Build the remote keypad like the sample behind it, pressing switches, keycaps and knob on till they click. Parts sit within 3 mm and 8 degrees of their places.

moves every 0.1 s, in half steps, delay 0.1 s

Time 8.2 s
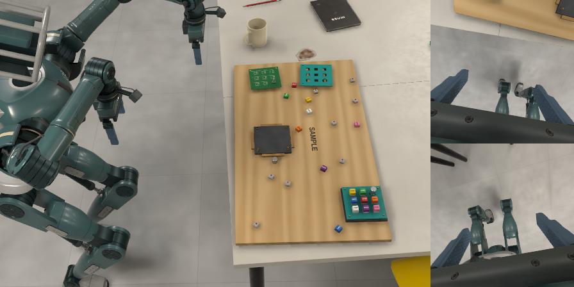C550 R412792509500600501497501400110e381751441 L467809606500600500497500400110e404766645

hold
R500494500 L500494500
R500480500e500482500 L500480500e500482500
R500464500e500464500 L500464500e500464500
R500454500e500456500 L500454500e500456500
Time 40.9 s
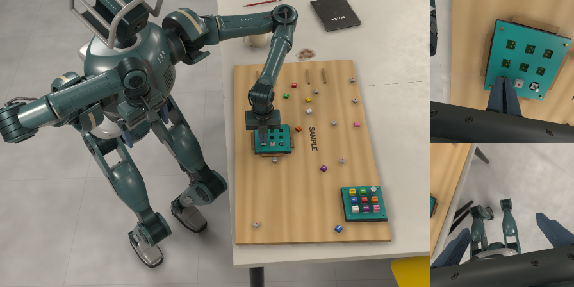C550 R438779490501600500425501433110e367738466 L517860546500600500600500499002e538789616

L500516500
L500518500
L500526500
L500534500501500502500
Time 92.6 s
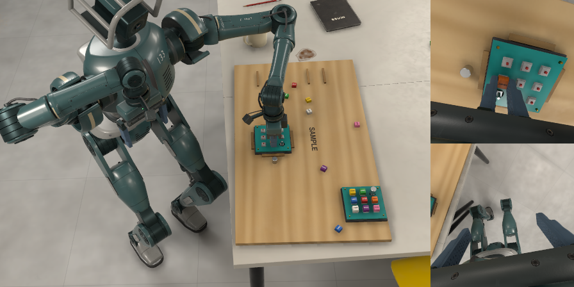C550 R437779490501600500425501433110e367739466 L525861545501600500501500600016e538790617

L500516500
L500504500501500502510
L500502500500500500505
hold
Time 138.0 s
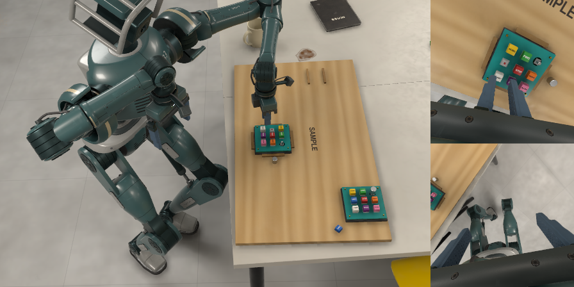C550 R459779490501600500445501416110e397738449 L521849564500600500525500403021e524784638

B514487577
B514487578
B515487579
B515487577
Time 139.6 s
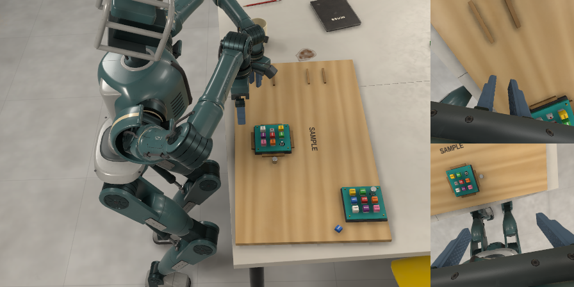C550 R503780509501600501499501400108e473739441 L512849607500600500574500433021e472784671

R550562464500514500460 L460488565
R561574454500518500460e510536478 L455488569
R568580450500522500460 L461490558
R571582448500524500460 L472492542
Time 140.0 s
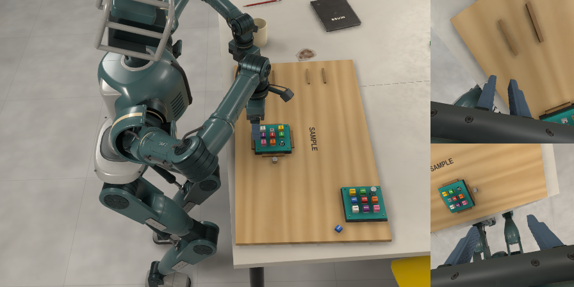C550 R516796500500600501486501401072e475747436 L503846621501600500574499433021e454785678

R571584448500524500460 L487496521
R571586448499526498465
R573586447499528498500e518532497
R573584447499528498500
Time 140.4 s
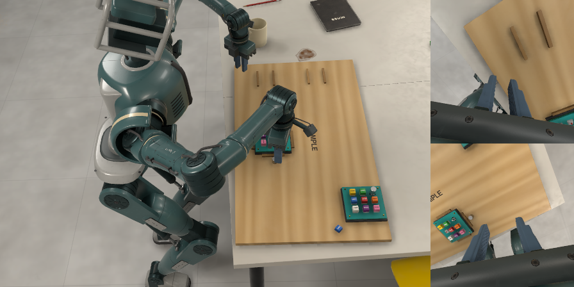C550 R532814488500600501466501406036e479756434 L501846623500600500574500433021e451785679

R572582450499528498500
R572584450500528500500
R573586447500528500500
R573586447499526498500
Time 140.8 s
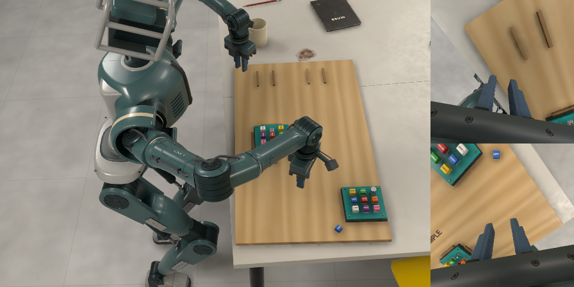C550 R548833477499600501447500415028e486765436 L501846623500600500574500433021e451785679

R572584450499524498500e540538528
R572584450499522498500
R567574454499520498500
R557566461500516500500
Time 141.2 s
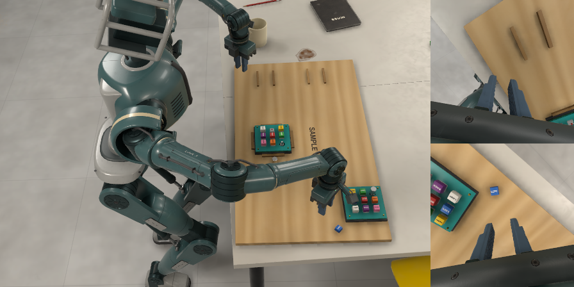C550 R563851466499600500434500425028e495775443 L501846623500600500574500433021e451785679

R542552476499510498500
R524538490
R510518498
hold
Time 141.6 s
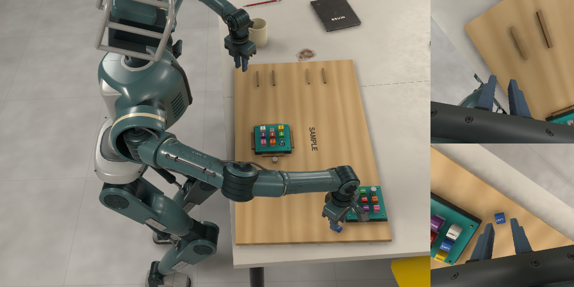C550 R568860462500600500430500428028e499782447 L501846623500600500574500433021e451785679

hold
R502498499500502500500
hold
hold
R503514501500500500497
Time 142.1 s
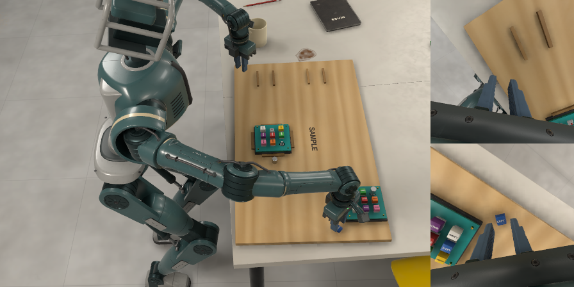C550 R569859462500600500430500429028e499782447 L501846623500600500574500433021e451785679

R504526500500502500500
R502528499
R500518500
R500510500
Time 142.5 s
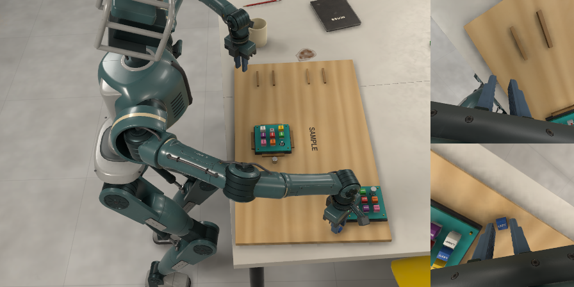C550 R569864462500600500429500429025e500785449 L501846623500600500574500433021e451785679

hold
hold
R501500502500500500475
hold
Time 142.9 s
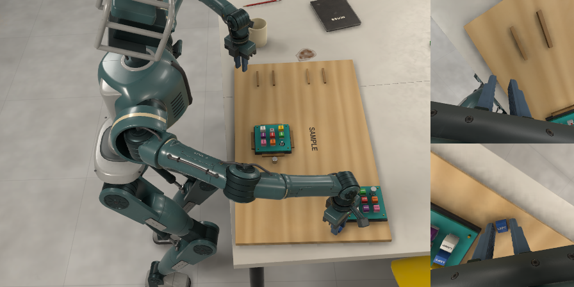C550 R569865462500600500429500429025e500785449 L501846623500600500574500433021e451785679

R500500500
hold
hold
hold
R500478500
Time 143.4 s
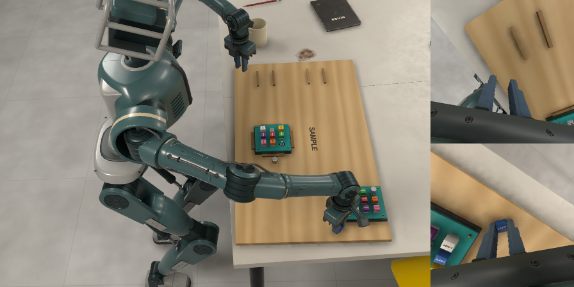C550 R569865462500600500429500429017e500785449 L501846623500600500574500433021e451785679

R499458503
R493452518500496500500
R482462538500492500500
R469476565501486502500
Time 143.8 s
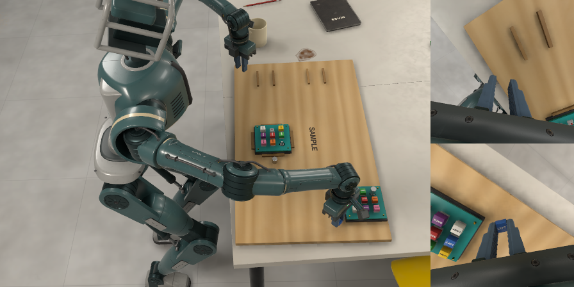C550 R567856466500600500431500427017e498779447 L501846623500600500574500433021e451785679

R460486589501482502500e500472504
R455494604500478500500e506472515
R453498609500476500500
R452500607501474502500
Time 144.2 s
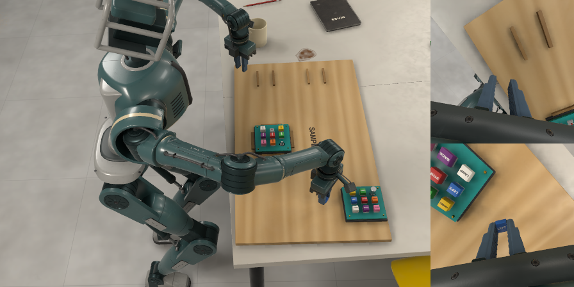C550 R558854488500600499444499417017e499774449 L501846623500600500574500433021e451785679

R454500606503474501500
R452500607503472501500
R453500609501472502500e524490551
R453500609501472502500e525490559
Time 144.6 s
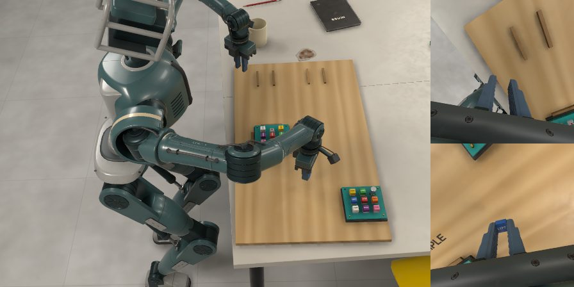C550 R546854514499600499465499406017e503772458 L501846623500600500574500433021e451785679

R452498607500472500500e521490560
R452498607500472500500
R454498606500474500500
R452500607501476502500
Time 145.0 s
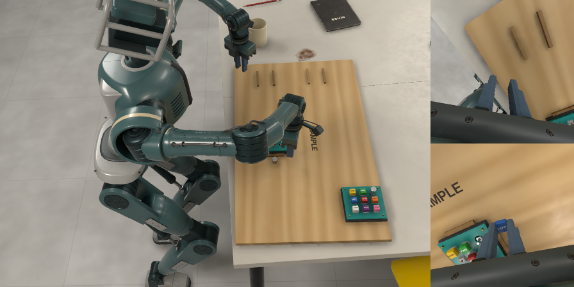C550 R536854535499600499482499402017e507771472 L501846623500600500574500433021e451785679

R454500606501476502500
R459502598500480500500
R464504583502484499500e505502568
R475510558502490499500
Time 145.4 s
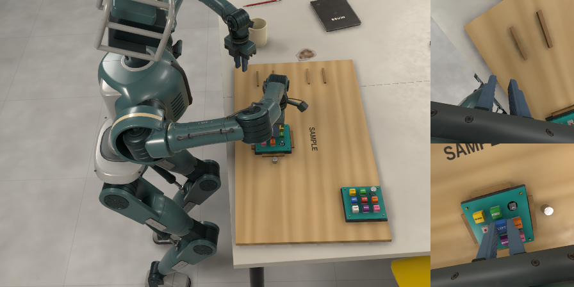C550 R527855556499600499497499400017e509772489 L501846623500600500574500433021e451785679

R484516535
R492512517
R498504505
hold
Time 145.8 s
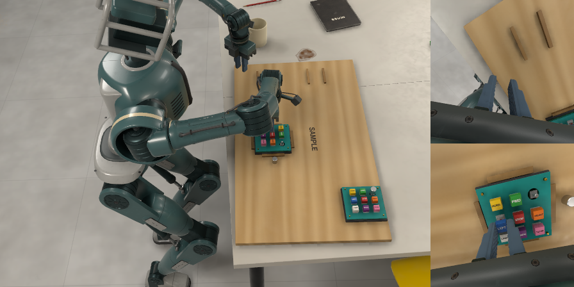C550 R525857561499600499499499400017e510773493 L501846623500600500574500433021e451785679

hold
R502504499
R504508500
R503512501499500498500
R501512502
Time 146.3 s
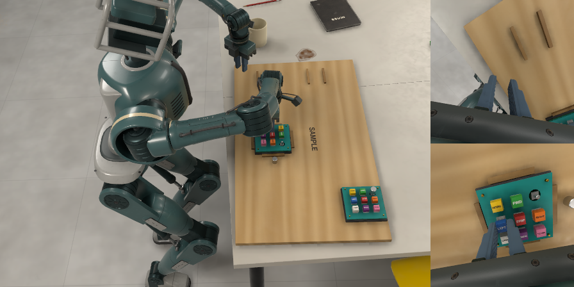C550 R525858561500600499499499400017e510774494 L501846623500600500574500433021e451785679

R500514500
R502518499
R500524500
R500530500
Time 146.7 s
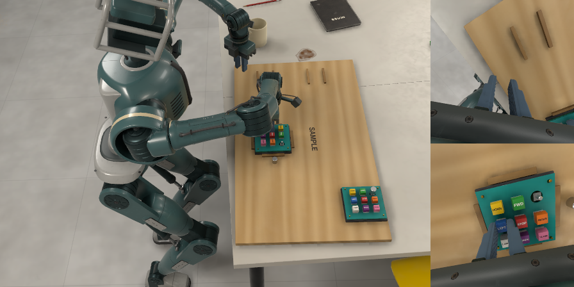C550 R525860561501600499499499400017e510775495 L501846623501600500574500433021e451785679

R500530500
hold
L503502501
hold
R500528500
R500516500
R500504500501500502510
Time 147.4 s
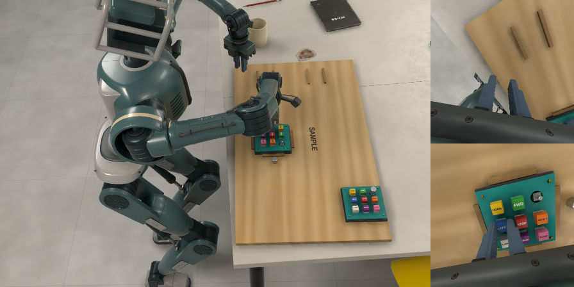C550 R525860561501600499499499400017e510775495 L501846623501600500574500433021e451785679

R500502500501500502505
R500496500
R500478500
R502466495500500500506
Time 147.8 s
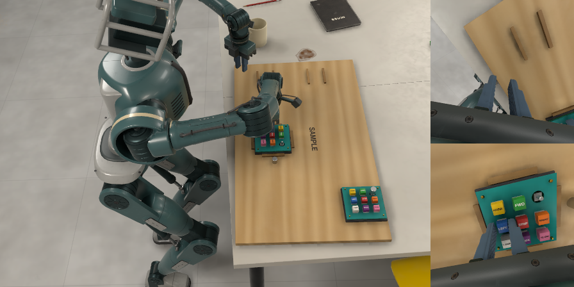C550 R525858561500600499499499400022e510775494 L501846623500600500574500433021e451785679

R502474473
R500490448502500499500
R502498419
R502500402e487480414
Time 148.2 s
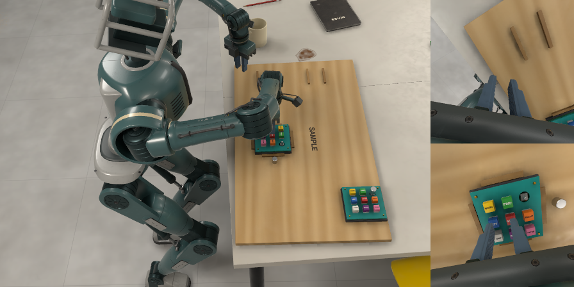C550 R525855553500600500499500400028e509771483 L501846623500600500574500433021e451785679

R501502400
R502506412
R500516435501500502500
R501522461
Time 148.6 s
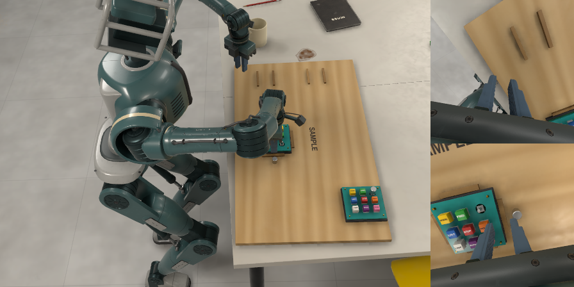C550 R526856533500600500499500400028e506770466 L501846623500600500574500433021e451785679

R499516483
hold
R500500500
hold
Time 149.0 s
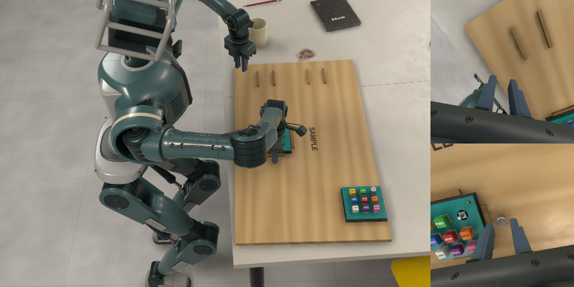C550 R526858529500600500499500400028e505771465 L501846623500600500574500433021e451785679

R500502500500500500497
R503514501
R503526501
R503526501
R500518500
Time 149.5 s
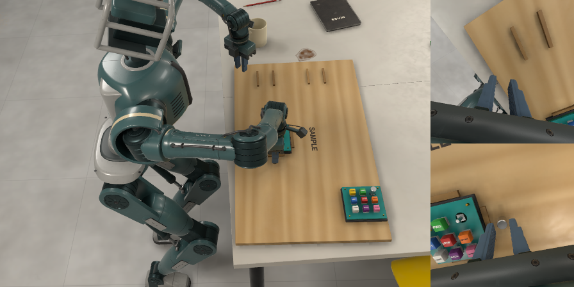C550 R527862529500600500499500400025e506773466 L501846623500600500574500433021e451785679

R500510500
hold
hold
R500500500500500500475
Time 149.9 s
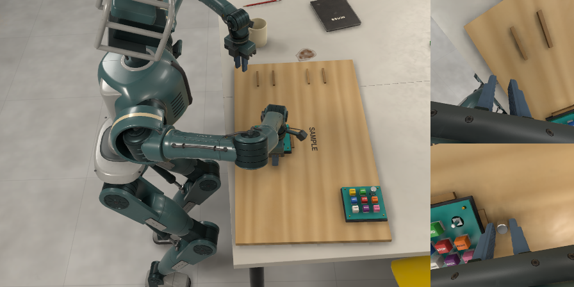C550 R527864529500600500499500400025e506774466 L501846623500600500574500433021e451785679

hold
hold
hold
hold
